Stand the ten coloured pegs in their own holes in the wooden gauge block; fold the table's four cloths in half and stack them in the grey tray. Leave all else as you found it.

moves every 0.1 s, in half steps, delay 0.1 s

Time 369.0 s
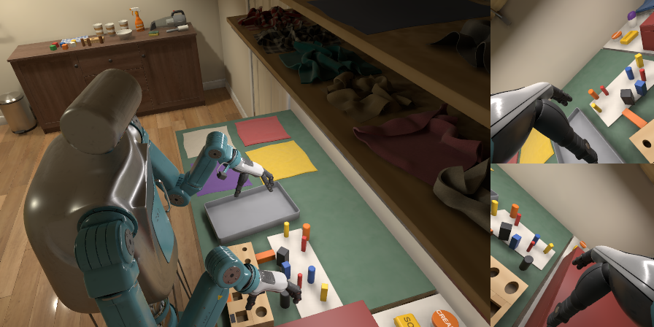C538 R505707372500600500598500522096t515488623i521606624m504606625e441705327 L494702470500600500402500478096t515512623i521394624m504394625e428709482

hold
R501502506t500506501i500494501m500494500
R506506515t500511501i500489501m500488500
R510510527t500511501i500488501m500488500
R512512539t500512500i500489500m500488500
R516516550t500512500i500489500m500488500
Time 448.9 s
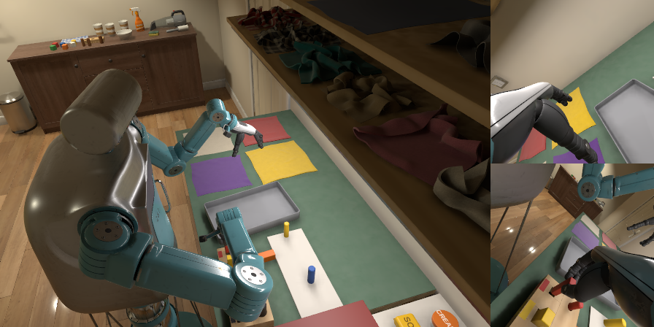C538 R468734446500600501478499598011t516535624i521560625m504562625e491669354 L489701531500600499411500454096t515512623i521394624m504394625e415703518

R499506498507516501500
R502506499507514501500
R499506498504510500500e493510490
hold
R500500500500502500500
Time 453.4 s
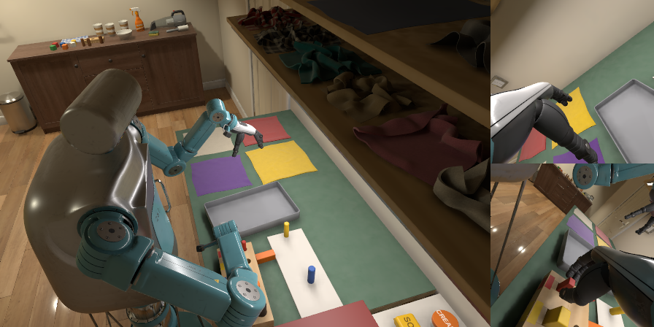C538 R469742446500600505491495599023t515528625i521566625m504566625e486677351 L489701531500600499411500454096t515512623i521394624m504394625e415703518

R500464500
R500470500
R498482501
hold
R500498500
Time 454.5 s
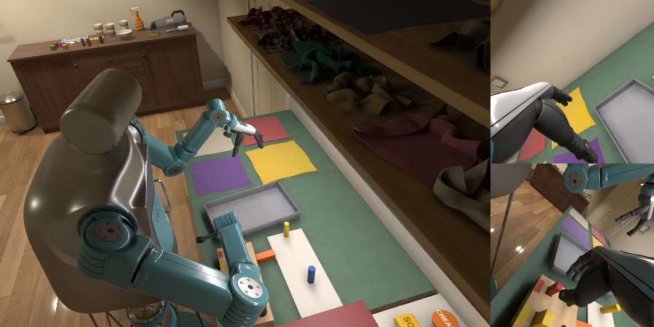C538 R471735447500600505494495600032t515523625i521570625m504570625e488674351 L489701531500600499411500454096t515512623i521394624m504394625e415703518

R556496527498522501500m500502500
R564494529498526501500
R567494532497528499500
R569494531499528498500e506494531
R567494532499528498500
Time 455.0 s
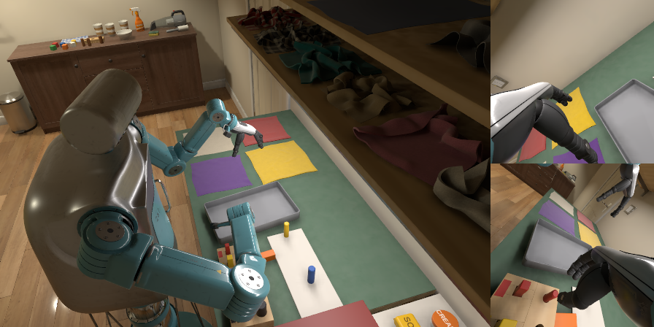C538 R487734454500600503516497599038t515520625i521573625m504573625e489674357 L489701531500600499411500454096t515512623i521394624m504394625e415703518

R569494531500528500500
R569494531498528501500
R570492532497528499500
R568494533497528499500
R567494532499528498500
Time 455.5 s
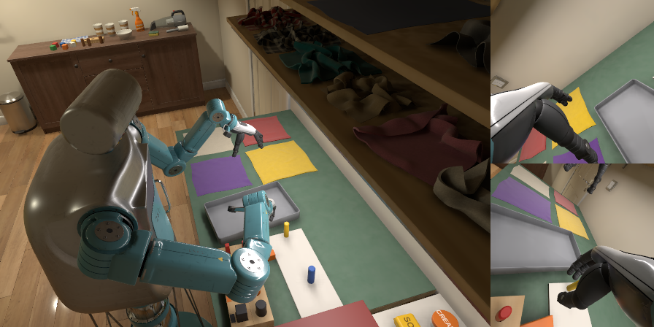C538 R505732463500600501541499591038t515520625i521573625m504573625e490673367 L489701531500600500411500454096t515512623i521394624m504394625e415703518

R569496531499528498500
R566500530500526500500e495488553
R551520522500520500500
R534542516499512498500
R515554508499506498500
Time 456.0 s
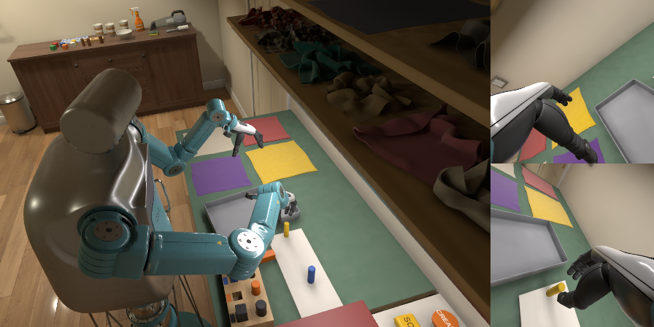C538 R521734470499600500559500580038t515520625i521573625m504573625e488671380 L489701531500600500411500454096t515512623i521394624m504394625e415703518

R505552502
R500542500
R498530501
R500516500
hold
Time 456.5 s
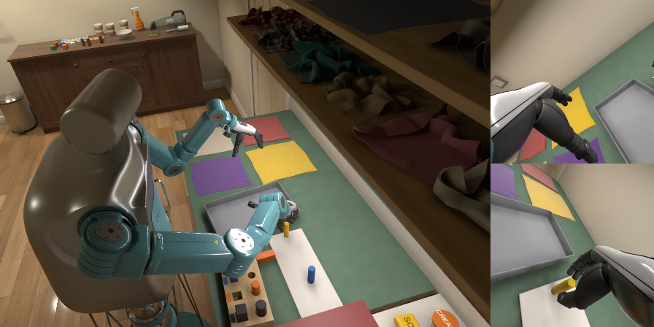C538 R522745470500600500561500579038t515520625i521573625m504573625e484676385 L489701531500600499411500454096t515512623i521394624m504394625e415703518

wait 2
Rt500507500i500495500m500495500
hold
Rt500506500i500495500m500495500
Rt500505500i500495500m500495500
Rt500505500i500495500m500495500
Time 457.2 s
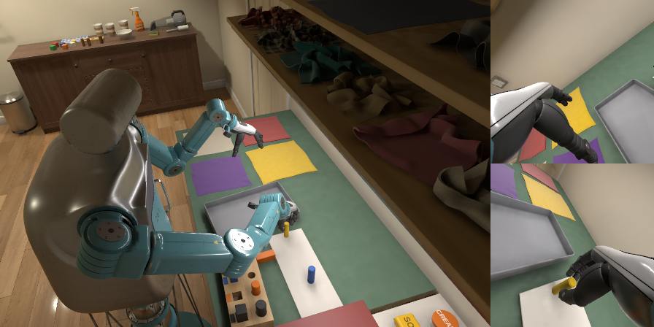C538 R522745470500600500561500579027t515527625i521568626m504569625e484676385 L489701531500600499411500454096t515512623i521394624m504394625e415703518

Rt500505500i500494500m500495500
Rt500505500i500494500m500495500
Rt500505500i500494500m500495500
Rt500500499i500499500m500495500
Rt500503499i500498499m500499500
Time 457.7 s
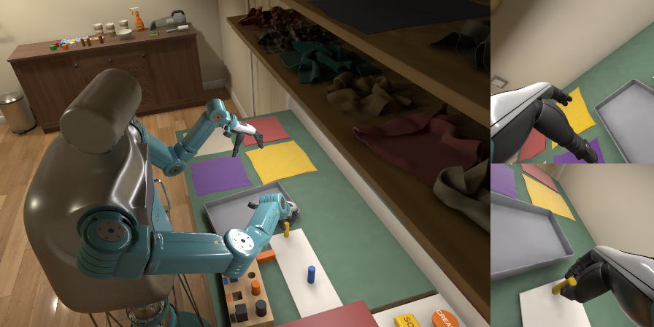C538 R522745470500600500561500579014t515532625i522561626m504561625e484676385 L489701531500600499411500454096t515512623i521394624m504394625e415703518

Rt500508498i499495498
Rt501511497i499493498m500499499
hold
Rm500497498
hold
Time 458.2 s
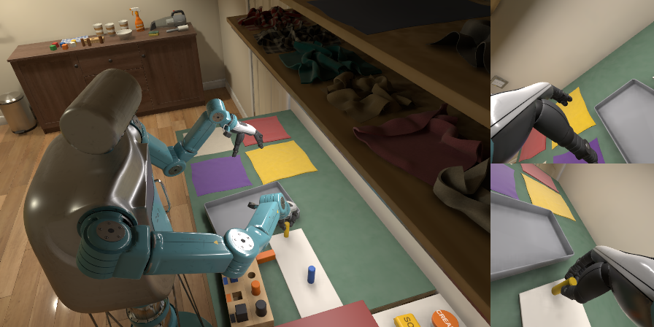C538 R522745470500600500561500579012t515533624i521560626m504561626e484676385 L489701531500600499411500454096t515512623i521394624m504394625e415703518

Ri500493498
hold
R500498500t501510498
R500488500i499493498
R500478500t501510497m500497499
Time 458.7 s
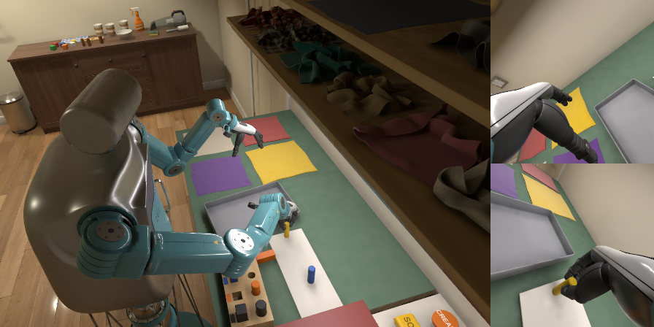C538 R522745470500600500561500580012t515533624i522560626m504560625e484676385 L489701531500600499411500454096t515512623i521394624m504394625e415703518

R500464500500502500500
R499454498500504500500t501510497
R491444491500506500500i499492497
R481446481500508500500e521478463
R463464465500508500500t501511497
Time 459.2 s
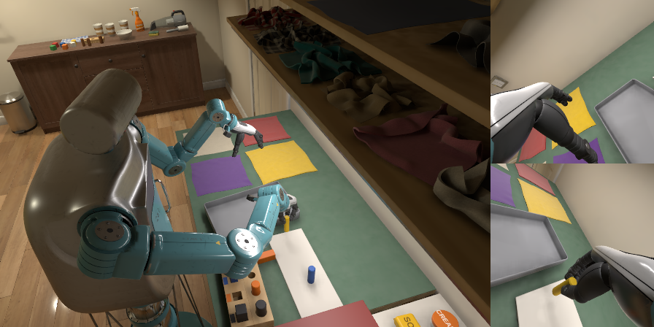C538 R521735470500600500563500578012t515534624i521560626m504561625e487673382 L489701531500600499411500454096t515512623i521394624m504394625e415703518

R449486453500508500500m500496499
R444500446499508503500
R444502446499508503500
R443502449498508501500
R442502447498508501500e495512453
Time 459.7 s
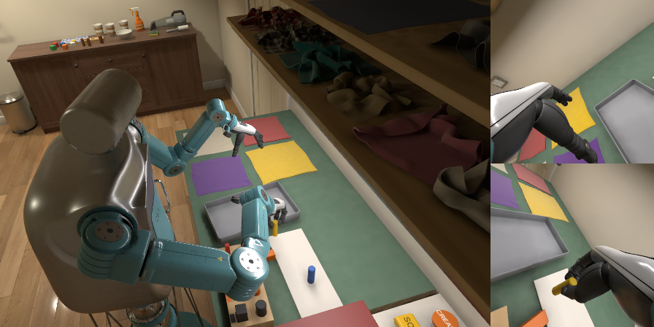C538 R509730458500600500568500573011t515533625i521559625m504560625e489674367 L489701531500600499411500454096t515512623i521394624m504394625e415703518

R442502447498508501500e495510453
R444502446498508501500e491512455
R445500448500508500500e489514458
R445502450500506500500e488512461
R452506458498506501500
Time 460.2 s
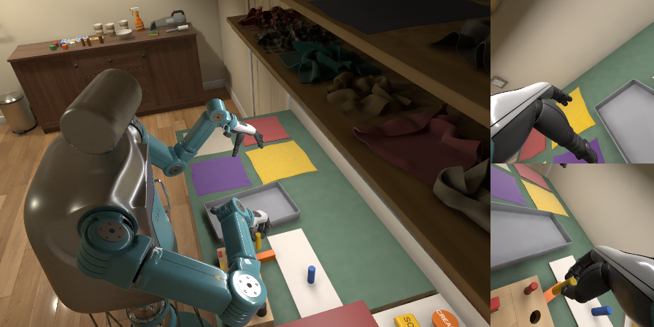C538 R494730444501600500574499568011t515533625i521559625m504560625e487678354 L489701531500600499411500454096t515512623i521394624m504394625e415703518

R464510467
R479518482
R492522493
R499516498
hold
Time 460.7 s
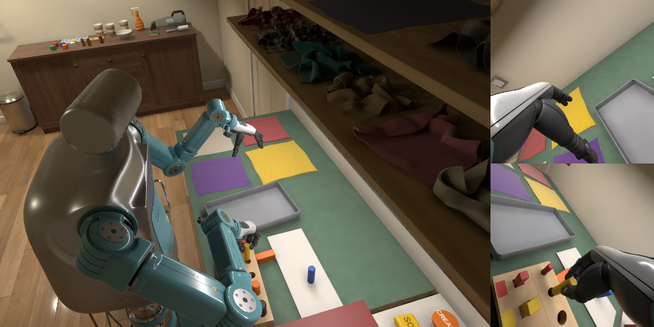C538 R486734437500600500576500566011t515533625i521559625m504560625e484681349 L489701531500600499411500454096t515512623i521394624m504394625e415703518

hold
hold
R500504500502502499500
R500506500504502498500
R497508499505500497500
R497508499505500497500
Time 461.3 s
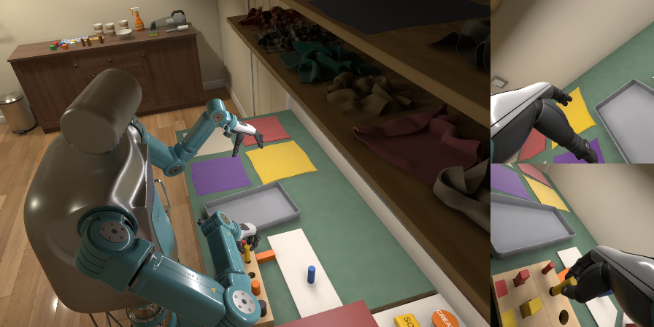C538 R486735437501600501576499565011t515533625i521559625m504560625e483682349 L489701531500600499411500454096t515512623i521394624m504394625e415703518

R498508501503500496500
R500506500
R500506500
R500508500
R500512500
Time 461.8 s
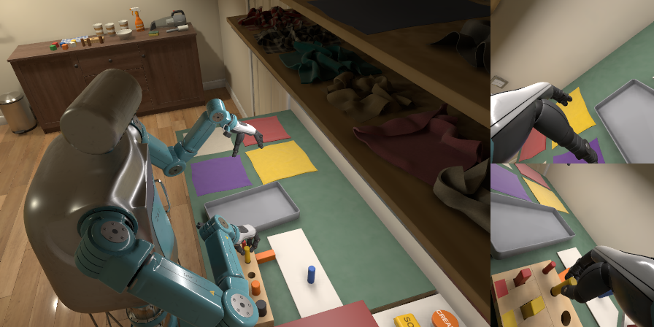C538 R486737437503600503576496565011t515533625i521559625m504560625e482683348 L489701531500600499411500454096t515512623i521394624m504394625e415703518

R500514500
R500516500
R500518500
R500518500
R500516500
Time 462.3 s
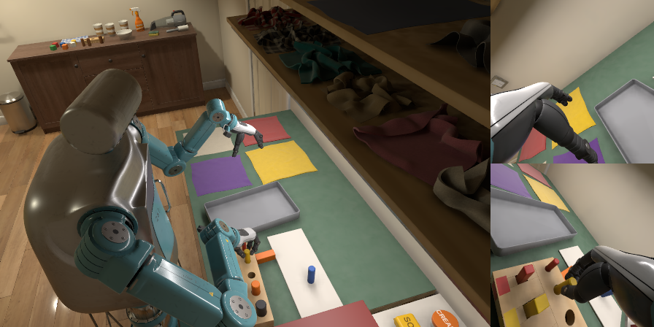C538 R486741437503600503576496565011t515533625i521559625m504560625e481685348 L489701531500600499411500454096t515512623i521394624m504394625e415703518

R500514500
R500512500
hold
R500504500t501511497m501496498
hold
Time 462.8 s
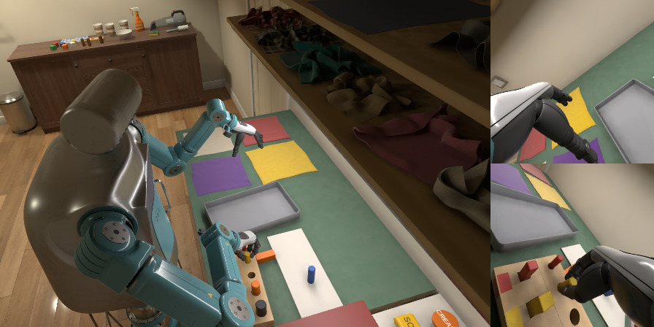C538 R486744437503600503576496565011t515533625i521559625m504560625e480686348 L489701531500600499411500454096t515512623i521394624m504394625e415703518

hold
Rt500509498i500494499m500497499
Rt500503499i500498499m500499499
Rt500499500i500501500m500501500
Rt500499500m500501500
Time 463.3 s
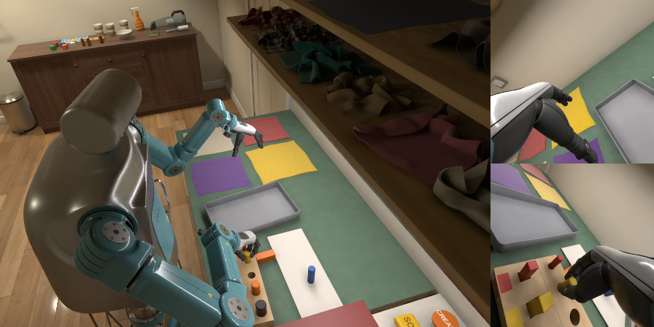C538 R486744437503600503576496565013t515533625i521560626m504561625e480686348 L489701531500600499411500454096t515512623i521394624m504394625e415703518

Rt500498500i500502500m500502500
Rt500498500i500503500m500502500
Rt500494500i500506500m500506500
Ri500506500
hold
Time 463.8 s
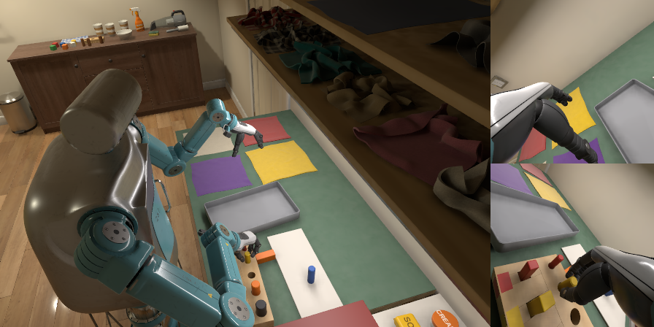C538 R486744437503600503576496565023t515528625i521565626m504566625e480687348 L489701531500600499411500454096t515512623i521394624m504394625e415703518

hold
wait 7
R500492500
R500482500e510488501
R500470500
R500462500
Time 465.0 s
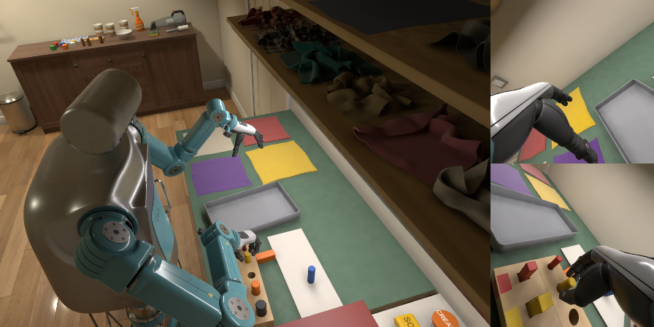C538 R486743437503600503576496565027t515526625i521568626m504568625e480686348 L489701531500600499411500454096t515512623i521394624m504394625e415703518

R500466500
R500476500
R500488500
R500496500
hold
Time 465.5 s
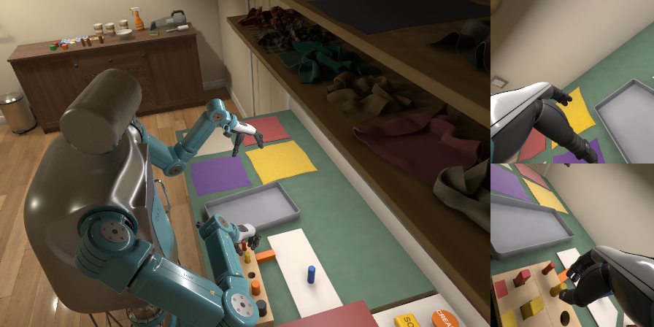C538 R486736437503600503576496565027t515526625i521568626m504568625e482683348 L489701531500600499411500454096t515512623i521394624m504394625e415703518

hold
R510498497t501496500i500504500m500504500
R522498495t501493500i500507500m500508500
R537496489501502502500
R547496486499504503500
R560494481498504501500m500501500e511472483
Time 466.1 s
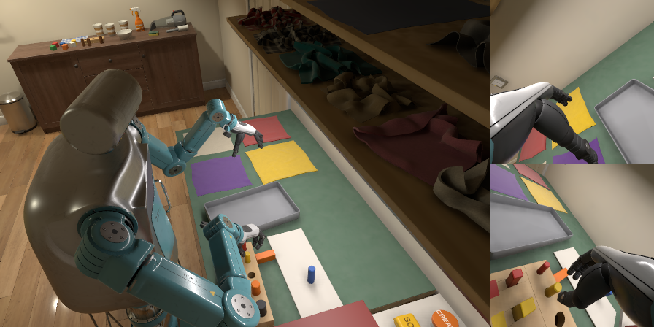C538 R490735436503600503576496565039t515520625i521574626m504574625e483681346 L489701531500600499411500454096t515512623i521394624m504394625e415703518

R571494480498504501500e513470482
R577492479500504500500e511470483
R576492477500504500500
R576492477498506501500
R574494478
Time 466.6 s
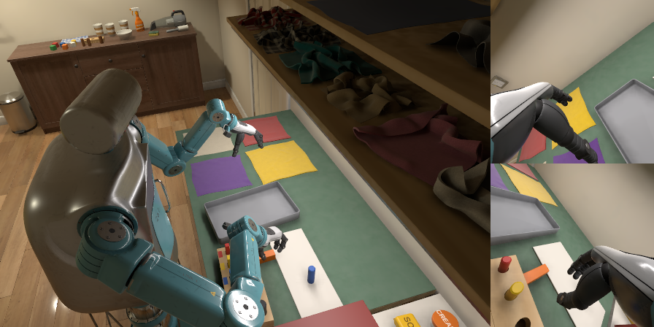C538 R508733430502600502578498562042t515519625i521575626m504576625e486674341 L489701531500600499411500454096t515512623i521394624m504394625e415703518

R575492479499504503500
R576492477501506502500
R576494477500506500500
R574498478e512480505
R561516483498502501500
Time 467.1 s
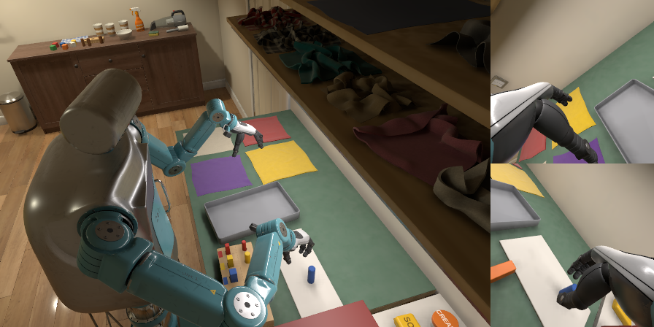C538 R528732424500600501581499558042t515519625i521575626m504576625e488669341 L489701531500600499411500454096t515512623i521394624m504394625e415703518

R545540487498504501500
R523552492
R507552496
R502542499
R498532501
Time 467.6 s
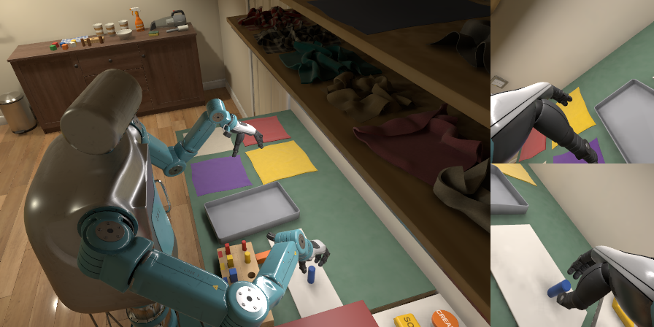C538 R538741421499600500582501557042t515519625i521575626m504576625e488671344 L489701531500600499411500454096t515512623i521394624m504394625e415703518

R500516500
hold
hold
Rt500504500i500496500m500497500
Rt500506500i500494500m500495500
Rt500506500i500494500m500495500
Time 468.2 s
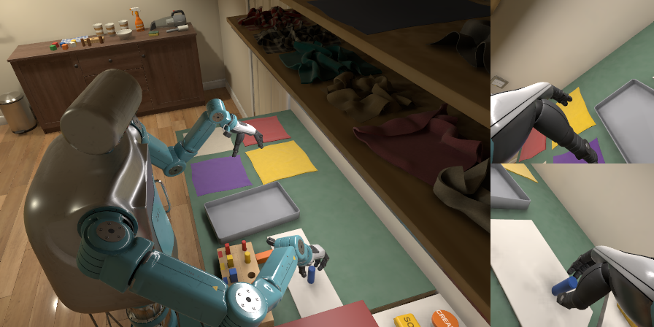C538 R538745422500600500582500557040t515520625i521574626m504575625e487674345 L489701531500600499411500454096t515512623i521394624m504394625e415703518

Rt500506500i500494500m500495500
Rt500505500i500494500m500495500
Rt499505500i500494500m500495500
Rt499505500i500494500m500495500
Rt500505500i500493500m500495500
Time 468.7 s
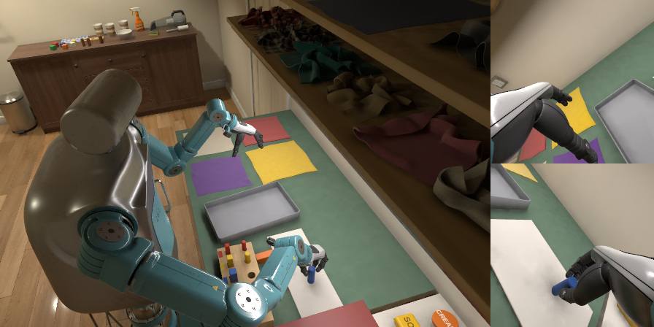C538 R538745421500600500582500557022t515529625i521564626m504566625e487674345 L489701531500600499411500454096t515512623i521394624m504394625e415703518

Rt500501500i500498500m500495500
Ri500499499m500497500
Rt501507498i499495498m500499499
Rt501512497i499492498m500499499
hold
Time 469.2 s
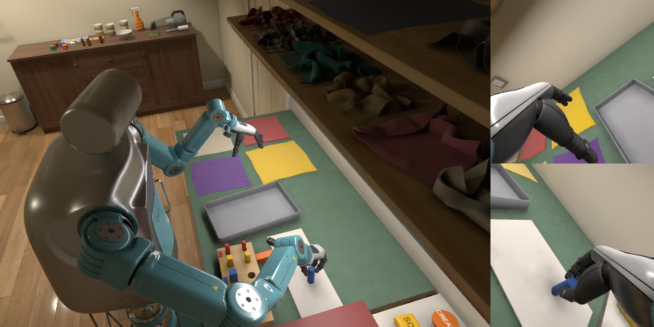C538 R538745421500600500582500557017t515529625i521561626m504562626e487674345 L489701531500600499411500454096t515512623i521394624m504394625e415703518

hold
R500490500m500498499
R500478500
R500462500500498500500
R497452499m500497499
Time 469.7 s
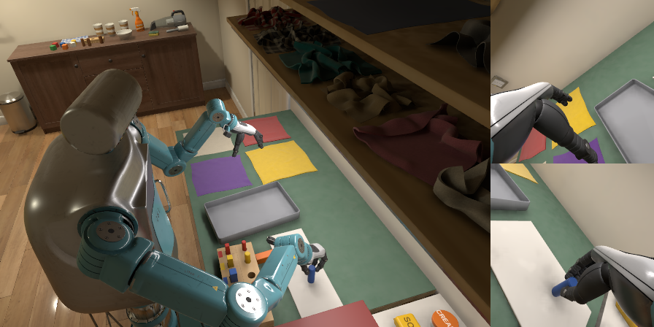C538 R538743421500600500582500557016t515531625i521561626m504563625e488673345 L489701531500600499411500454096t515512623i521394624m504394625e415703518

R488444502500496500500t501511497i500492497
R471446502500494500500e504470477
R451464502500494500500e499480473
R433486502500494500500m501497499
R424500503500494500500t502512497
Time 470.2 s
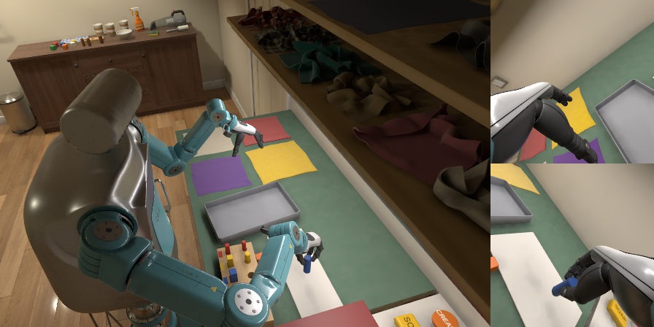C538 R532730422500600500580500560015t514531625i522560626m503563625e488667339 L489701531500600499411500454096t515512623i521394624m504394625e415703518

R424500503500494500500i499492498
R423500501499494503500
R423500501499494503500m500496498
R422502504500494500500e491510491
R422502504500494500500
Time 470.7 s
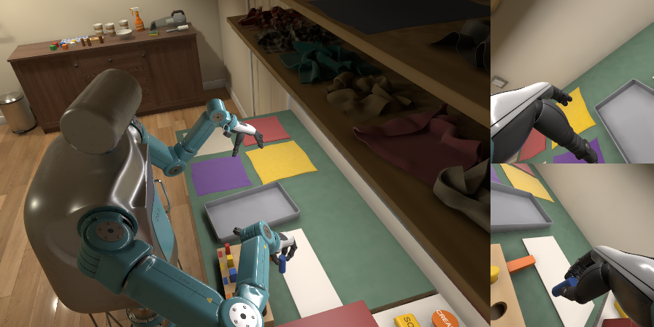C538 R512730422500600500577500564015t515531625i522560626m504563625e485670334 L489701531500600499411500454096t515512623i521394624m504394625e415703518

R424500503
R426500502499496503500
R436506503500494500500
R452510503500496500500
R471518502
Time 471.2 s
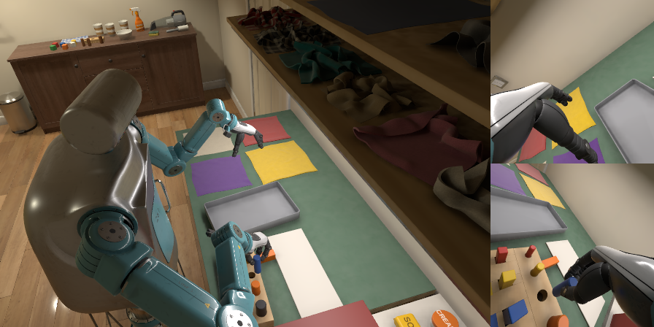C538 R493731423500600500574500567015t515531625i522560626m504563625e482674333 L489701531500600499411500454096t515512623i521394624m504394625e415703518

R489522501
R497516499
R502506499500498500500
hold
hold
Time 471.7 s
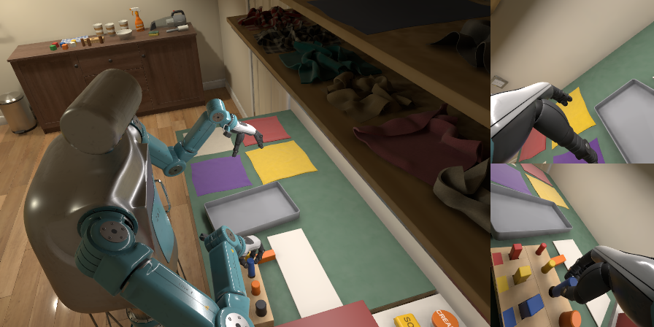C538 R489735423500600500573500568015t515531625i522560626m504563625e481677333 L489701531500600499411500454096t515512623i521394624m504394625e415703518

hold
R500502500503500501500
R500504500
R500506500505502502500e499498494
R498506501505500502500
hold
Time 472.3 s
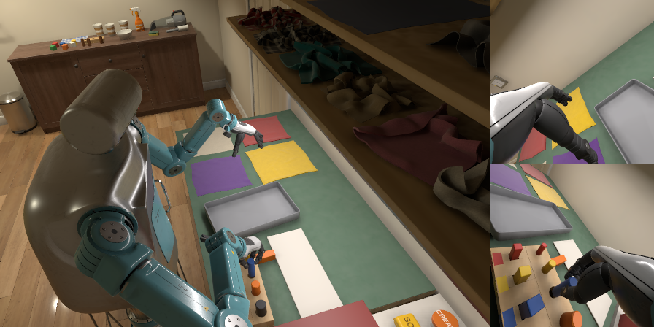C538 R489735423499600502573499568015t515531625i522560626m504563625e480677333 L489702531500600499411500454096t515512623i521394624m504394625e415703518

hold
R500500500
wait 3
R498502501
R498504501
R498504501
R500506500
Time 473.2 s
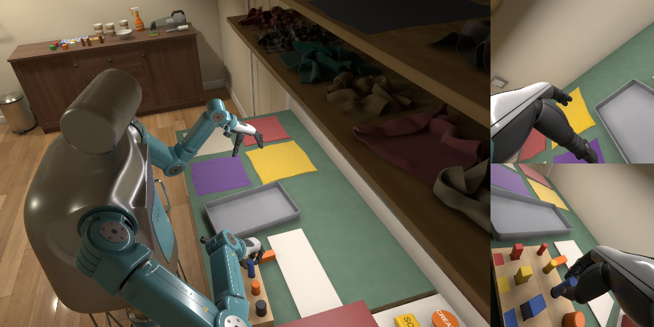C538 R489736423499600504573498568015t515531625i522560626m504563625e480677332 L489701531500600499411500454096t515512623i521394624m504394625e415703518

R500508500
R500512500
R500514500
R500516500
R500516500
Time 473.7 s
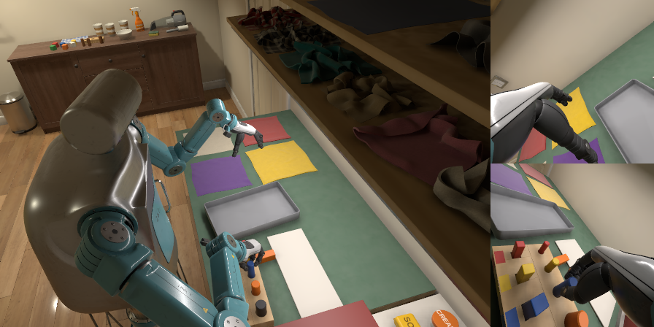C538 R489739423499600504573499568015t515531625i522560626m504563625e480679332 L489701531500600499411500454096t515512623i521394624m504394625e415703518

R500518500
R500518500
R502514499
R500510500
R500508500
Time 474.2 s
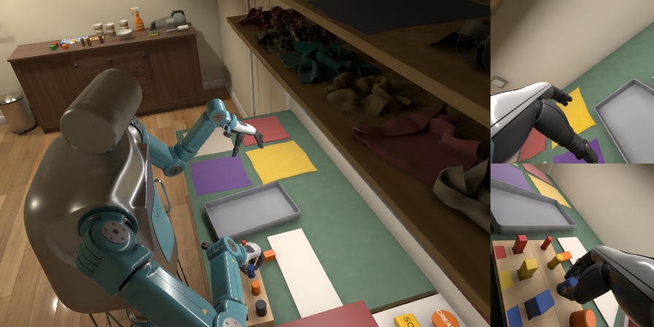C538 R489743423499600504573498568015t515531625i522560626m504563625e478681333 L489701531500600499411500454096t515512623i521394624m504394625e415703518

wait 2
Rt501509498i499493498m500498500
Rt500503499i500498499m500499500
Rt500499500i500501500m500501500
Rt500499500i500501500
Rt500498500i500502500m500502500
R500502500t500498500i500502500m500503500
